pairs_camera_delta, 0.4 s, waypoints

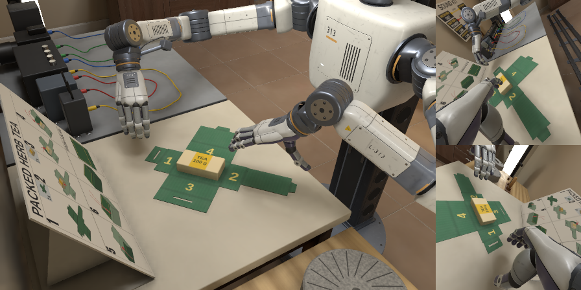R -195 -57 999, 0 78 63, 23 61 -76, 77, tips 15 1 124, 21 93 125, 4 93 125, -12 93 122, -28 94 107. L 119 32 873, -1 78 63, 86 32 -39, 96, tips 15 37 106, 21 -130 107, 4 -130 109, -13 -131 105, -31 -124 85. Base. Camera 1462, 1 -78 -63

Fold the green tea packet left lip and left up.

R: position x=-28 y=-12 z=+13 rotation rx=+0.5 ry=-5.2 rz=-3.8 grip=+1 thumb thumb_x=+0 thumb_y=-1 thumb_z=+0 index index_x=+0 index_y=+0 index_z=+0 middle middle_x=+0 middle_y=+0 middle_z=+0 ring ring_x=+0 ring_y=+0 ring_z=+0 little little_x=-1 little_y=+0 little_z=+0 | L: position x=+0 y=+0 z=+0 rotation rx=+0.0 ry=-0.1 rz=+0.0 thumb thumb_x=+0 thumb_y=+0 thumb_z=+0 index index_x=+0 index_y=+0 index_z=+0 middle middle_x=+0 middle_y=+1 middle_z=+0 ring ring_x=+0 ring_y=+0 ring_z=+0 little little_x=+0 little_y=+0 little_z=-1
